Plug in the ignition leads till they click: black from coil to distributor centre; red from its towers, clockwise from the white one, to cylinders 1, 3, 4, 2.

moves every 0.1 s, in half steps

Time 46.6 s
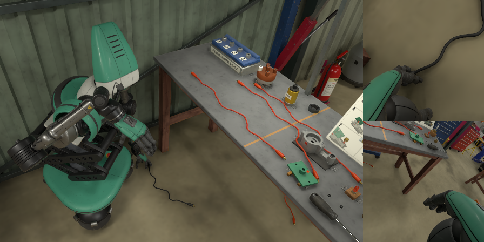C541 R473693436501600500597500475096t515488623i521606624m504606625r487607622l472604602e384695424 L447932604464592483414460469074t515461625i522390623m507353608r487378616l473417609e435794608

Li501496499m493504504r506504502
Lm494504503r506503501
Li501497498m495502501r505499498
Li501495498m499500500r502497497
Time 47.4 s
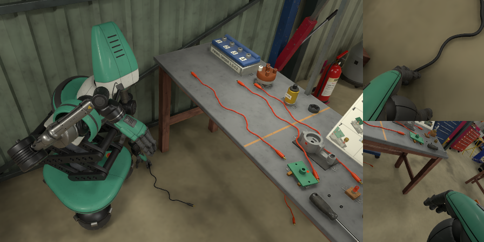C541 R473693436501600500597500475096t515488623i521606624m504606625r487607622l472604602e384695424 L447932604464592483414460469080t515461625i524381618m506352606r489377615l473417609e435794609

Lm503501502r496499500
Li500497498m499503504r499502502
Lm495504504r503502502
Lm493505504r504502501
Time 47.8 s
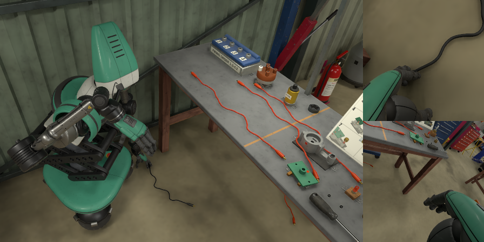C541 R473693436501600500597500475096t515488623i521606624m504606625r487607622l472604602e384695424 L447932604464592483414461469079t515461625i524381618m507352608r487378616l473417609e435794608

Lm493504504r504501500
Lm493504503r504500499
Lr504499498
Lm497501501r503497498
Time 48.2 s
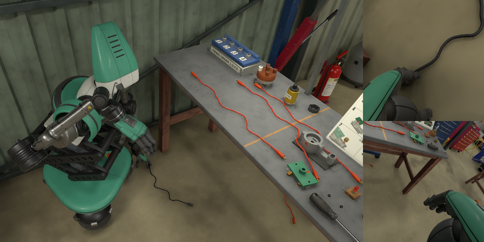C541 R473693436501600500597500475096t515488623i521606624m504606625r487607622l472604602e384695424 L447932604464592483413461469078t515460625i524381618m501354609r492381617l473417609e435794609

Lm501501500r501494497
Lm504501500r498495498
Lm507501500r496495498
Lm507502502r494496498
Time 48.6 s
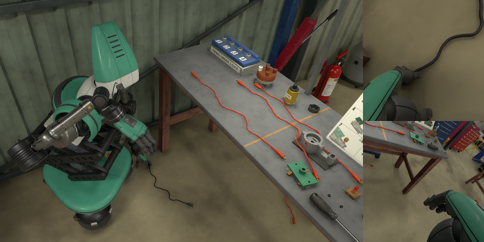C541 R473693436501600500597500475096t515488623i521606624m504606625r487607622l472604602e384695424 L447932604464592483414460469079t515460625i524381618m505353607r491379616l473417609e435794609

Lm505503503r494497499
Lm501503504
Li500497498m496503504r501501501
Lm493503503r505503501
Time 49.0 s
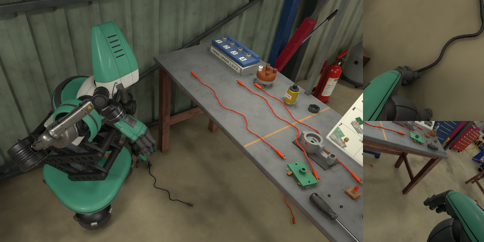C541 R473693436501600500597500475096t515488623i521606624m504606625r487607622l472604602e384695424 L447932604464592483414461469079t515461625i524381618m508353609r486377615l473417609e435794608

Lm493503503r506504502
Lm493502501r506503501
Lm495500500r505501500
Lm497498497r503497498
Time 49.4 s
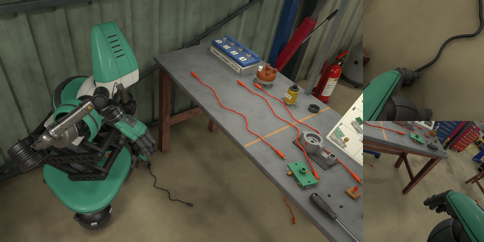C541 R473693436501600500597500475096t515488623i521606624m504606625r487607622l472604602e384695424 L447932604464592483414461469079t515461625i524381618m501354609r493382617l473417609e435794608

Lm501497497r499494497
Lm505498497r495493497
Lm507500500r494494497
Lm507503503r494497498
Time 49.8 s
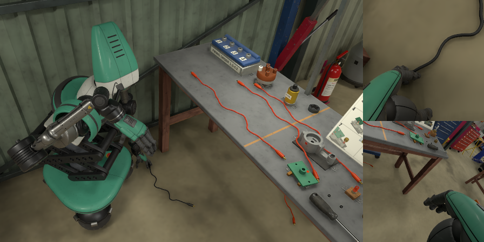C541 R473693436501600500597500475096t515488623i521606624m504606625r487607622l472604602e384695424 L447932604464592483414460469080t515460625i524381618m505350605r490376615l473417609e435794608

Lm505506506r495499499
Lm502507506r498501500
Lm498507506r502504502
Lm493507506r506506503
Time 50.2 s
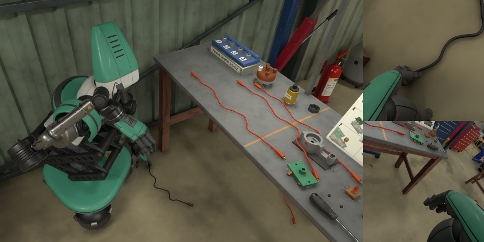C541 R473693436501600500597500475096t515488623i521606624m504606625r487607622l472604602e384695424 L447932604464592483414461469078t515461625i524381618m508354609r486378615l473417609e435794608

Lt500501500i501497498m493505505r506505503
Lm493503503r506502501
Lt500500499m495500501r504498499
Lm497498498r501493496
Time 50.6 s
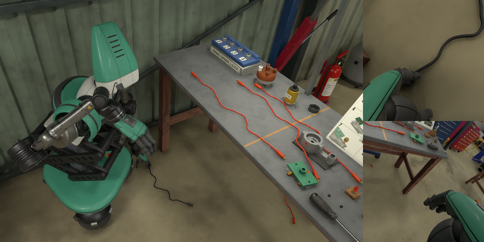C541 R473693436501600500597500475096t515488623i521606624m504606625r487607622l472604602e384695424 L447932604464592483413461469078t515461625i524381618m501355610r494383618l473417609e435794608

Lm500497497r497492496
Lm503497497r494492496
Lm506497497r494492496
Lm507498497r494495497
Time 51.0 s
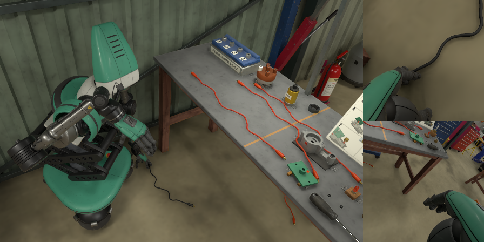C541 R473693436501600500597500475096t515488623i521606624m504606625r487607622l472604602e384695424 L447932604464592483414460469080t515461624i524381618m504349605r489376614l473417609e435794609

Lm506498498r496499499
Lm503501500r500503501
Lm498503503r503505503
Lt500499500m495503503r502503502
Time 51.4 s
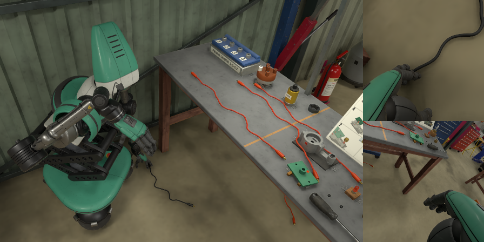C541 R473693436501600500597500475096t515488623i521606624m504606625r487607622l472604602e384695424 L447932604464592483414460469080t515461624i524381618m509350605r487377615l473417609e435794608

Lt501498500m496503504
Lt501498499r499500500
Lm500496495
Lm501494494
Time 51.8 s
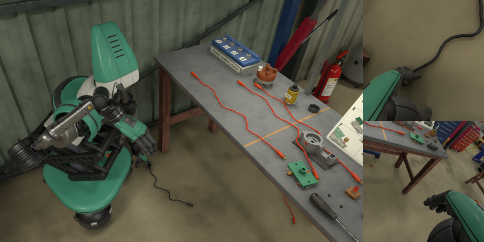C541 R473693436501600500597500475096t515488623i521606624m504606625r487607622l472604602e384695424 L447932604464592483414461469078t516459623i524381618m505350606r487378616l473417609e435794608

Lt499501501m501494493
Lm500498498
Lt499502501m499501501r499500500
hold
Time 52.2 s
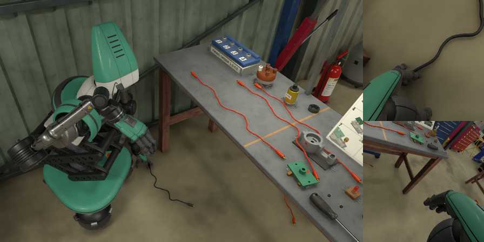C541 R473693436501600500597500475096t515488623i521606624m504606625r487607622l472604602e384695424 L447932604464592483414460469082t515460624i524381618m506345601r486378616l473417609e435794608

Lt501500500m499501501
Lt501498499
hold
Lt500498499
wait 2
L495498506
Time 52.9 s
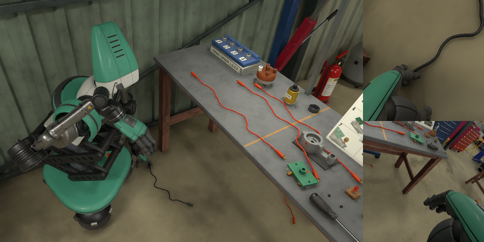C541 R473693436501600500597500475096t515488623i521606624m504606625r487607622l472604602e384695424 L447932604464592483414460469079t516458623i524381618m505346602r486378616l473417609e435794608

L493498512t500501500
L494500515
L493502512t500501501
hold
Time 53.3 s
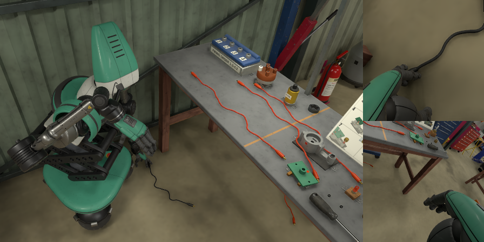C541 R473693436501600500597500475096t515488623i521606624m504606625r487607622l472604602e384695424 L446932607464592483414460469080t516459624i524381618m505346602r486378616l473417609e434795609

hold
Li500496498
hold
Lm500505506
